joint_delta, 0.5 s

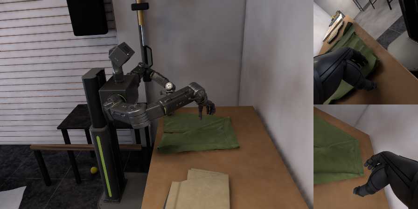R joints 111 52 -98 88 115 -64 -21, 564 -198 262, 0 0 -100, 57 82 0, 59, tips 13 4 105, 18 75 106, 3 75 105, -11 75 103, -24 77 91. L joints 91 93 -116 125 116 -53 -76, 309 287 18, 0 -3 -100, 0 100 -3, 50, tips 13 -7 105, 18 -70 106, 3 -71 105, -11 -71 102, -23 -73 92. Torso joints 624. Base. Camera 525 -1350 888, -17 89 -43, 99 15 -8

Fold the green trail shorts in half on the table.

R500500500500500500500501t500500500i500500500m500500500r500500500l500499500 L498494500504496507509488t500493500i500506500m500506500r500509500l500508500
